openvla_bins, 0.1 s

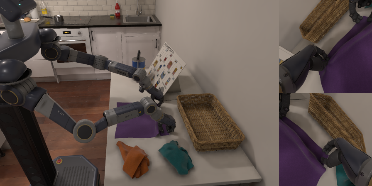R 142 205 1047, -1 83 55, 95 -16 26, 17, tips 15 31 124, 23 65 125, 6 63 125, -10 40 66, -21 39 59. L 107 85 1227, -2 84 55, -99 -10 11, 0, tips 15 -49 121, 24 -54 125, 2 -51 123, -10 -43 56, -22 -42 51. Base. Camera 1604, 0 -83 -55

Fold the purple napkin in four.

129 128 129 128 128 128 73 128 128 128 128 129 128 128 130 128 128 128 128 128 128 128 128 128 128 128 128 128 0 128 128 128 128 128 128 128 128 128 128 128 128 128 128 128 128 128 128
